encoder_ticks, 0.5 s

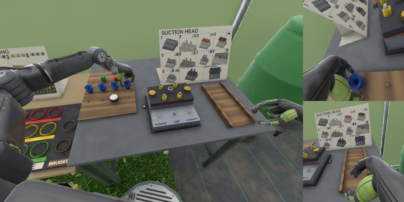R joints 2 61 12 98 -76 66 -170, 445 -351 105, -4 72 -70, 100 8 2, 37, tips 15 21 124, 23 73 125, 7 73 125, -10 40 66, -21 39 59. L joints 83 49 -90 77 96 -48 -15, 601 244 49, 0 1 -100, -76 65 0, 32, tips 15 -15 124, 15 -79 125, 6 -43 74, -10 -40 66, -21 -39 60. Torso joints 364. Base. Head 10 49. Camera 99 13 510, 65 12 -75, 18 -98 0
2072,2746,2184,3168,1180,2800,112,37,15,21,124,23,73,125,7,73,125,-10,40,66,-21,39,59,2997,2601,1025,2925,3135,1501,1872,32,15,-15,124,15,-79,125,6,-43,74,-10,-40,66,-21,-39,60,364,0,0,2048,2166,2604

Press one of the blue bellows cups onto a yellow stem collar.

2070,2744,2183,3167,1178,2799,109,37,15,21,124,23,73,125,7,73,125,-10,40,66,-22,39,59,2990,2599,1012,2921,3138,1518,1868,25,15,-20,124,15,-74,125,6,-43,74,-10,-40,67,-22,-39,59,366,0,0,2048,2165,2604
